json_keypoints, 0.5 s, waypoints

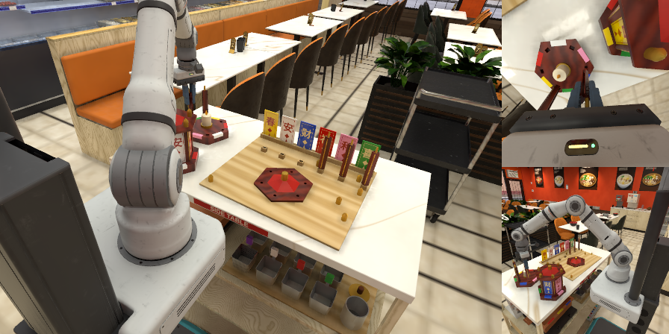R 586 319 1060, 0 0 -100, -93 36 0, 13. Base. Camera -255 -366 1528, 73 36 -58, 48 -88 6
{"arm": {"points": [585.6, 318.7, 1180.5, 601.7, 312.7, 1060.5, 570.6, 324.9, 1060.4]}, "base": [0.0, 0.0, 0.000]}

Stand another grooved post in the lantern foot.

{"arm": {"points": [585.4, 317.9, 1158.2, 598.3, 313.2, 1038.3, 573.7, 322.8, 1038.1]}, "base": [-0.1, 0.0, 0.000]}
